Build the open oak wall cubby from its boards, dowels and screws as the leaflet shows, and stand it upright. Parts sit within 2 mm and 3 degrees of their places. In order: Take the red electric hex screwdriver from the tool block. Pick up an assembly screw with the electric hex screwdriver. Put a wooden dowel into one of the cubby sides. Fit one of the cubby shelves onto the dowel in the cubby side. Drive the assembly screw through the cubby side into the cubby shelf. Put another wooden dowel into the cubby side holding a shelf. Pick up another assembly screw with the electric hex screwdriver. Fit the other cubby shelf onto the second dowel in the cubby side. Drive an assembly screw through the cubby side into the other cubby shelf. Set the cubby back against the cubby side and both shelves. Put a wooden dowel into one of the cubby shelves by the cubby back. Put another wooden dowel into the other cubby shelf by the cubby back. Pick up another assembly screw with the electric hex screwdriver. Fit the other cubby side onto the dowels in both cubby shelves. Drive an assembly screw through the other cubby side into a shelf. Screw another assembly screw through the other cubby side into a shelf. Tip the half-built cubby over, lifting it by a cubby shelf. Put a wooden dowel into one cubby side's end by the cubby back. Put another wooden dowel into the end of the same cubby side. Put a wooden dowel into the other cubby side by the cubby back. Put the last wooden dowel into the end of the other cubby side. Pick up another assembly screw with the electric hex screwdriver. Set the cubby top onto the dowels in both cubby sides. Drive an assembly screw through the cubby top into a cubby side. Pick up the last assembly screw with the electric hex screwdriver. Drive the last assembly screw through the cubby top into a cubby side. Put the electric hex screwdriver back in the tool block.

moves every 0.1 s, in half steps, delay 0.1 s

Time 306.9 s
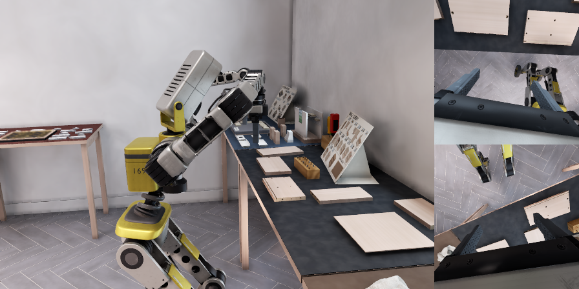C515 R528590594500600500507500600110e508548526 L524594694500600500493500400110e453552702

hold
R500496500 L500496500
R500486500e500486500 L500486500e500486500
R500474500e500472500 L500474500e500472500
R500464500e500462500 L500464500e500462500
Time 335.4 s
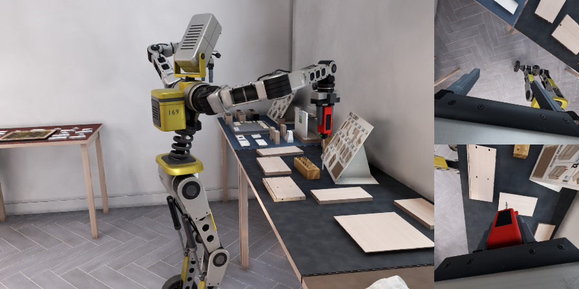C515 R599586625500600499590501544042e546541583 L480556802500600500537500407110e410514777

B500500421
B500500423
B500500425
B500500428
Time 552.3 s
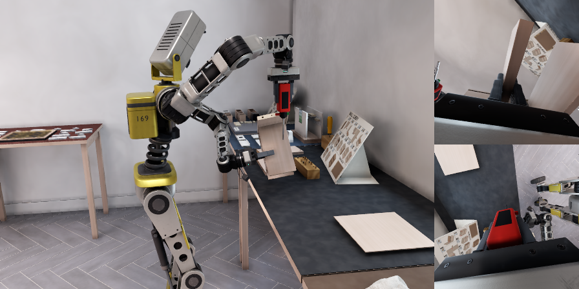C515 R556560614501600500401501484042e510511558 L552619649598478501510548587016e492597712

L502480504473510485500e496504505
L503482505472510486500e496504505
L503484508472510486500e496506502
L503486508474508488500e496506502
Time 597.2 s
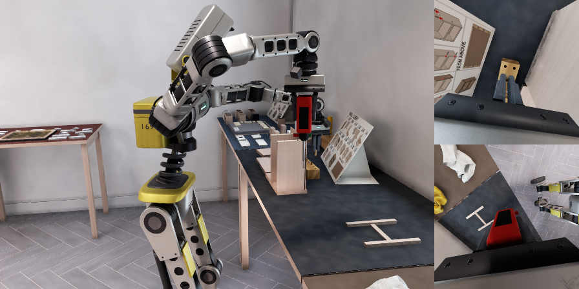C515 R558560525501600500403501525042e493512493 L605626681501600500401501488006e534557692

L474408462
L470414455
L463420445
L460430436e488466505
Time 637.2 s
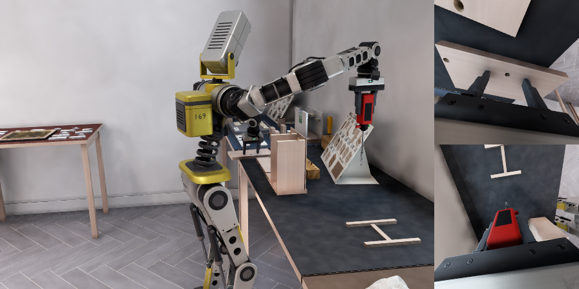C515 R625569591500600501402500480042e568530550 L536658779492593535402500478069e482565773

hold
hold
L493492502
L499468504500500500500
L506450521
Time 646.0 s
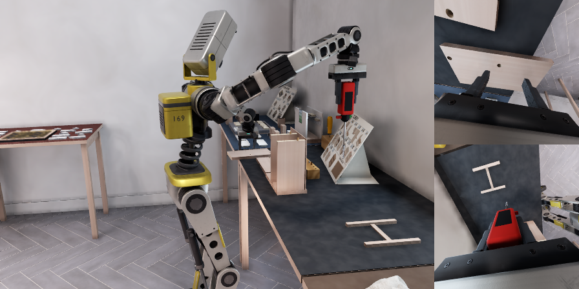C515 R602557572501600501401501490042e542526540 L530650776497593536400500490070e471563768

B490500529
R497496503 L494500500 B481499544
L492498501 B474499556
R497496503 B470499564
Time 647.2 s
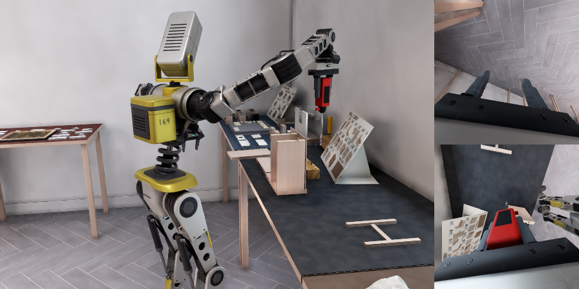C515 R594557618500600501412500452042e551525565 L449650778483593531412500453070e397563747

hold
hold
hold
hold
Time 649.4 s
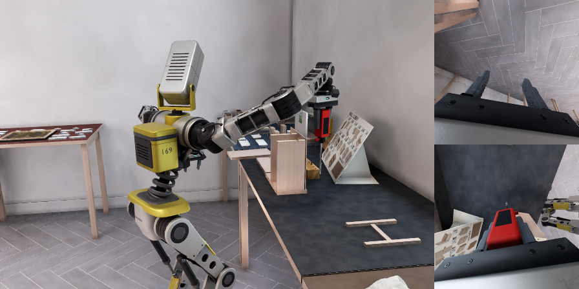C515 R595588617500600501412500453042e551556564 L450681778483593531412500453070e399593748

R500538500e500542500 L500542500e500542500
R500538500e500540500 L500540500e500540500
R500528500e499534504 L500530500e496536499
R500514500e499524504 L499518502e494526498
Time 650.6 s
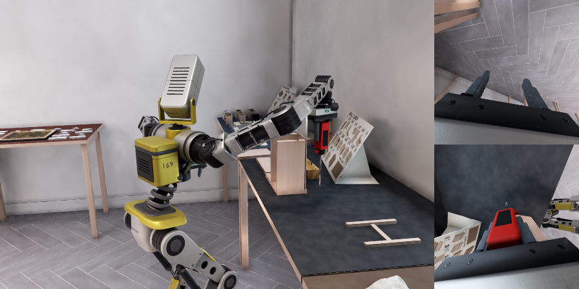C515 R595599617500600501412500453042e551568564 L452691778486593535412505452070e398605747

L556474487532494469500
L564468484536494465500
L568466482537492460500
L568466482535494456500
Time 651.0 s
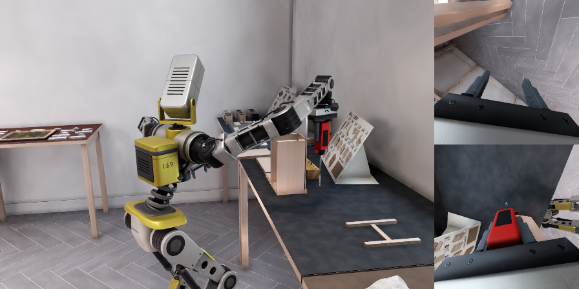C515 R594599617500600501412500453042e551568564 L464685775504583556419536453070e397606747

L568464482534496455491e526508507
L567464481532496456500e536514507
L567462481531498455483e537522506
L566462478529500454500
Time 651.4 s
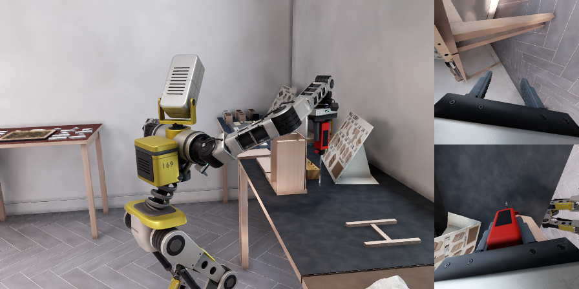C515 R595599617500600501412500453042e551568564 L479677770526560575439571464047e403609749

L566462478529502454500
L566460478528504453500
L565460477526506451500
L561460476525510453500
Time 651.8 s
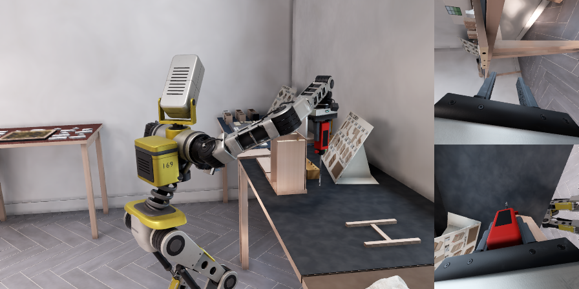C515 R595599617500600501412500453042e551568564 L494668765545530584469594483044e413616749

L556464477524510457500e544526495
L544472483517508468500e539520494
L530482486511506478500e524512497
L514490493505504488500
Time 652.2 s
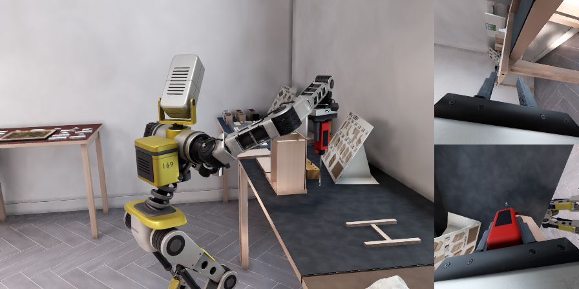C515 R595599617500600501412500453042e551568564 L505661761555503583497600499044e422622748

hold
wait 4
L502500501
hold
hold
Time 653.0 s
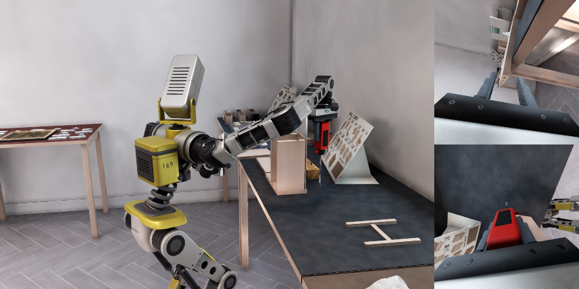C515 R595599617500600501412500453042e551568564 L506661760556500583500600500044e423623747

hold
L508498515
L519498530
L527498542
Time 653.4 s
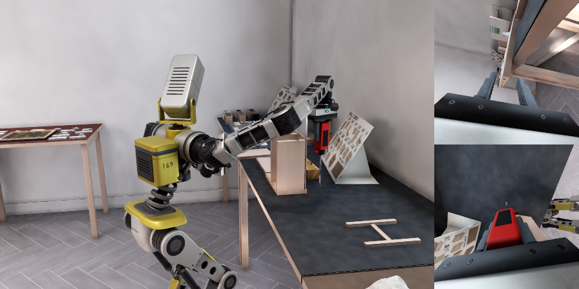C515 R594599617500600501412500453042e551568564 L508660763556500583500600500044e423622748

L530498545
L526498541
L521500531e513494500
L511500518e510492501
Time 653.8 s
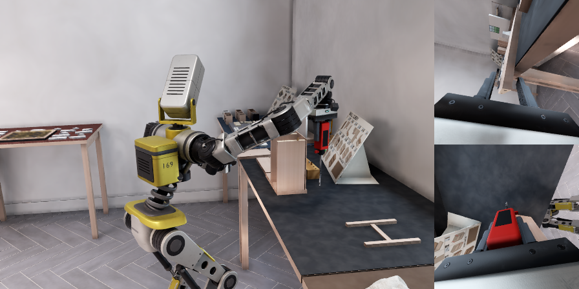C515 R595599617500600501412500453042e551568564 L514660772556500583500600500044e426622748

hold
hold
L500500500500500500460
L500500500500500500460
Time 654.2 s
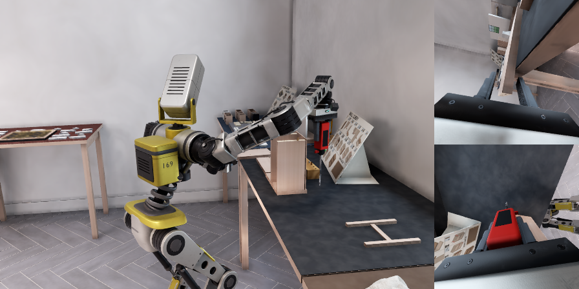C515 R595599617500600501412500453042e551568564 L515660773556500583500600500044e427621748

L500500500500500500465
hold
hold
hold
L498480499500502500500
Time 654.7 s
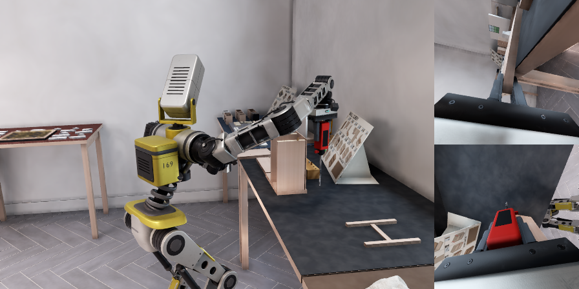C515 R595599617500600501412500453042e551568564 L515660773556500583500600500016e427621748

L497462497500506500500
L491456495503516497500
L484466491504528495500
L482478490503534497500
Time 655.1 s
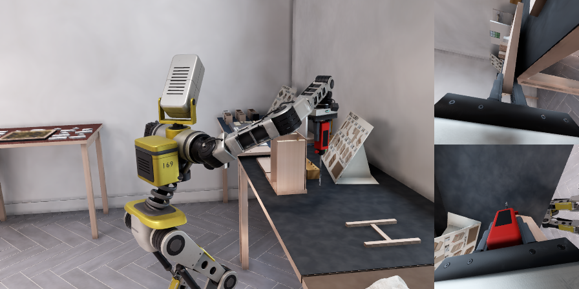C515 R595599617500600501412500453042e551568564 L513654772564501577499600499016e421617749

L484484488501536498500
L486492488501536496500
L486496488501534496500
L489498488500534497500
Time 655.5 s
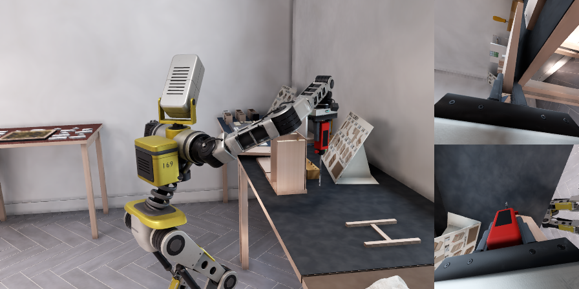C515 R595599617500600501412500453042e551568564 L510652769583501555499600500016e406612749

L491496489500536497500e468486494
L494496489503536497500
L496496489503536497500
L499496489500534497500
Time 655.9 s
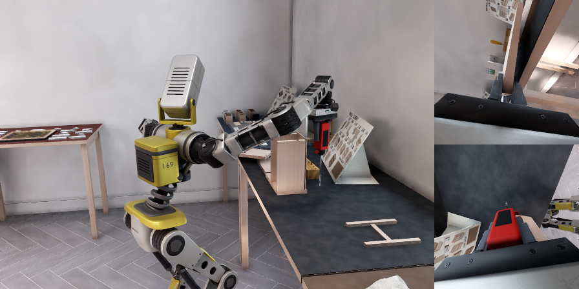C515 R595599617500600501412500453042e551568564 L508652767596501529499600500016e398609747

L499496489498534496500
L503496487498536496500
L506496484500536497500
L507496485500536497500
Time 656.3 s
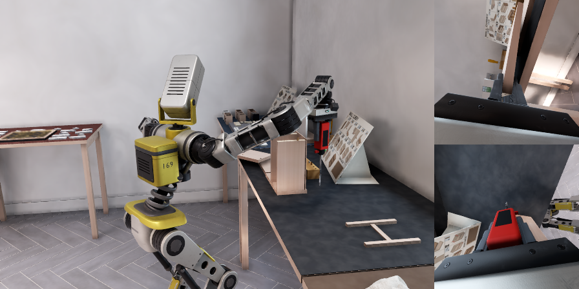C515 R595599617500600501412500453042e551568564 L508652764600501501499600501016e398607747

L509498484497536497500
L510498482497536497500
L511498481498536499500
L514498481498536499500
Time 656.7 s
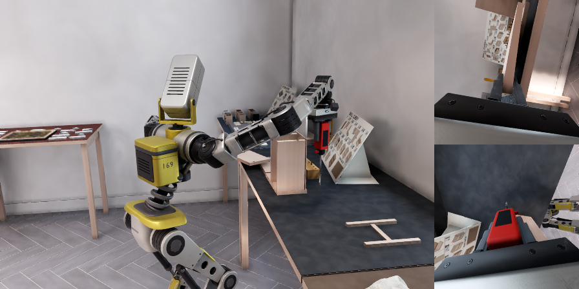C515 R595599617500600501412500453042e551568564 L510652761596501472499600501016e407605750

L515502479497534497500
L517510477497534497500
L515518479498532499500
L514516483497524497500
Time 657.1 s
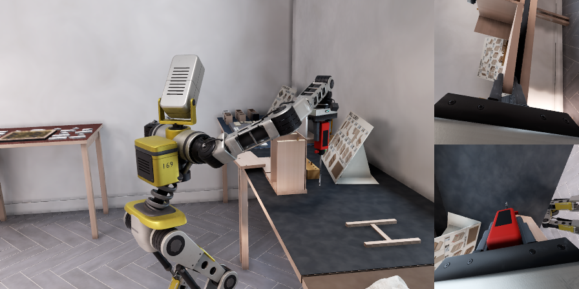C515 R595599617500600501412500453042e551568564 L514654756584502446499600501016e421607750

L509510487497516497500
L504502493
hold
L500498500497500497500
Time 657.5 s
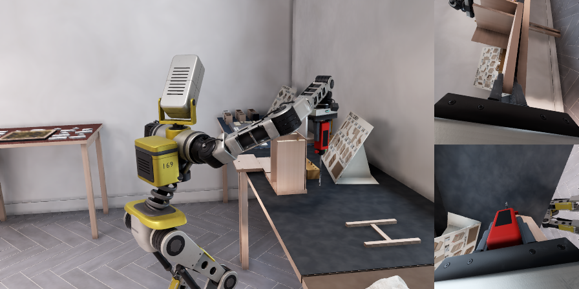C515 R595599617500600501412500453042e551568564 L515656754578502438499600501016e430612749

hold
hold
L498496499497500497500
hold
L498502499
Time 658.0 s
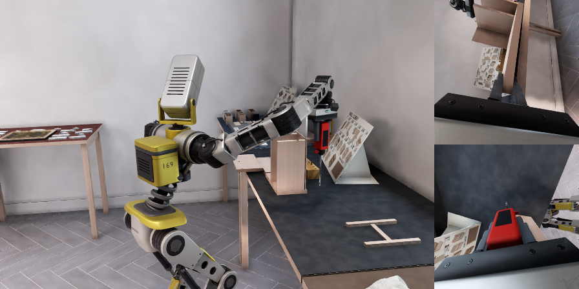C515 R595599617500600501412500453042e551568564 L515656754578501437500600501016e431612749

L498512499
L498516499
L500514500
L500508500
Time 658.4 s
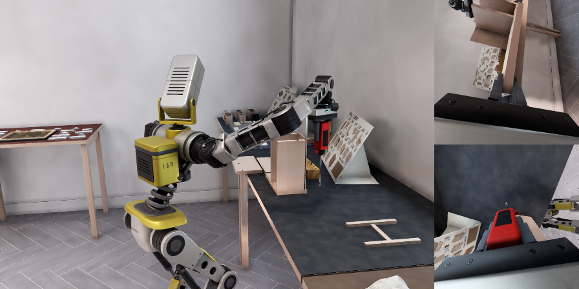C515 R595599617500600501412500453042e551568564 L515659754578501437500600501016e431614749

hold
hold
hold
hold
L500500500500500500528
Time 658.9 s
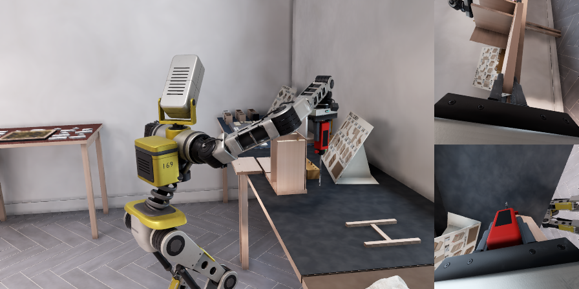C515 R595599617500600501412500453042e551568564 L515660754578500437500600500016e432615748

hold
hold
hold
hold
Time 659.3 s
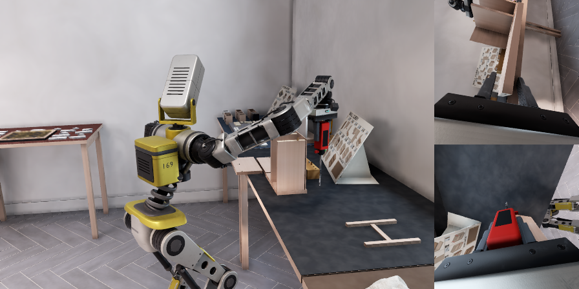C515 R595599617500600501412500453042e551568564 L515660754578500437500600500044e432615748

hold
L496500502
L488500508
L477500517
L464500530
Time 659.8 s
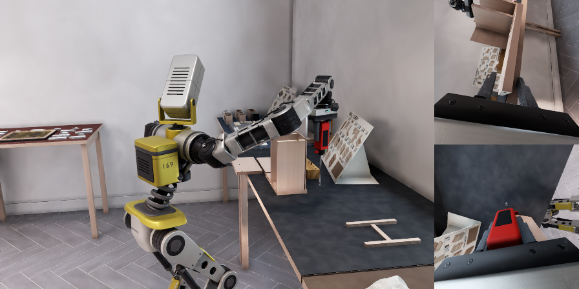C515 R595599617500600501412500453042e551568564 L514660755578500437500600500044e432615748

L455500537
L460500531
L470500522
L485500511
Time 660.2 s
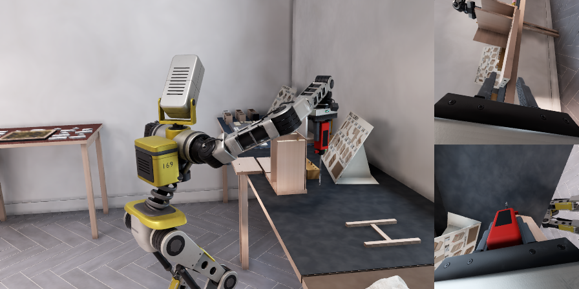C515 R594599617500600501412500453042e551568564 L505660762578500437500600500044e429617748

hold
hold
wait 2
L487508500500494500500
L473518498501488498500
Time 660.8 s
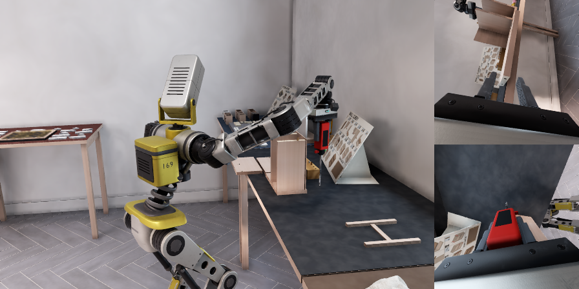C515 R595599617500600501412500453042e551568564 L504660763578500437500600500044e429618748

L463530481503480497500
L464538459503474497500
L473536437503470497500
L484532420501470496500
